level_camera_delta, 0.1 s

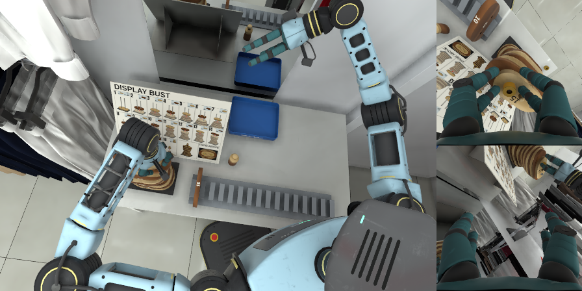R 155 531 467, -77 64 -4, -42 -56 -71, 112, tips 19 -66 131, 19 66 131, -19 66 131, -19 -66 131. L -126 735 200, -1 100 0, -81 0 -59, 32, tips 18 24 131, 19 -24 131, -19 -24 131, -19 24 131. Base. Camera 1006, 9 94 34, 100 -9 0

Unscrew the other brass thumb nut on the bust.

R500500500t500500500i500500500m500500500r500500500 L488501497500580500499i500500500m500500499r500500500 B500500500
